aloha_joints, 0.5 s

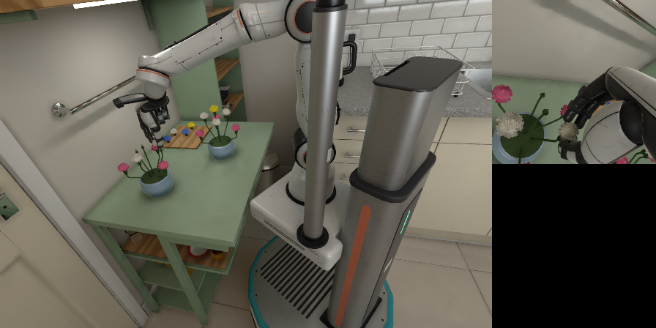R joints -43 -1 110 -52 57 52, 519 307 213, 3 1 -100, 100 -9 2, 29, tips 21 41 177, 34 90 178, 9 91 177, -14 61 79, -31 59 72. Torso joints 383. Base. Camera -313 560 633, 64 -50 -58, -67 -74 -11
[-0.747, -0.021, 1.924, -0.911, 0.996, 0.910, 0.21, 0.021, 0.041, 0.177, 0.034, 0.090, 0.178, 0.009, 0.091, 0.177, -0.014, 0.061, 0.079, -0.031, 0.059, 0.072, 0.383, 0.000, 0.000, 0.000]

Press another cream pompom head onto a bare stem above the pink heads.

[-0.748, -0.007, 1.963, -0.926, 0.949, 0.968, 0.10, 0.025, 0.068, 0.168, 0.032, 0.075, 0.173, 0.008, 0.079, 0.172, -0.014, 0.061, 0.079, -0.030, 0.059, 0.072, 0.383, 0.000, 0.000, 0.000]
